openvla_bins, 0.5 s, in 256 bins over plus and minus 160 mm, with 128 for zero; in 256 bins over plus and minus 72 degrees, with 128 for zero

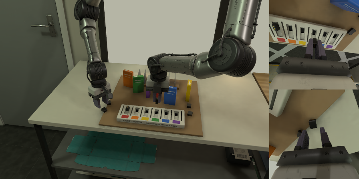R -162 64 1095, 1 84 54, -72 39 -58, 36. L 102 38 1016, 1 84 54, 99 8 -15, 11. Base. Camera 692, -1 -84 -54

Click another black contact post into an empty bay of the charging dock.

128 135 132 128 129 129 98 128 144 137 128 128 128 0 128 128 128
